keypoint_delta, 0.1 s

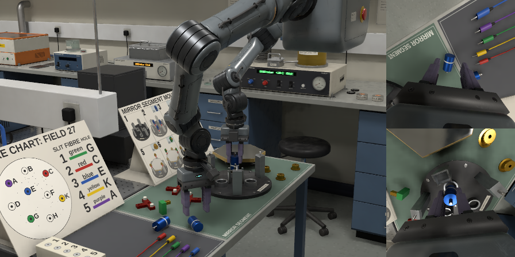R 137 618 1756, 0 100 0, 98 0 -21, 29. L -4 624 1355, 0 100 0, -93 0 -37, 50. Base. Camera 695, -1 27 96, 100 2 0

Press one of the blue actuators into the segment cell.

R500500500529499494472499506 L500500500500500501500500500 B500500500
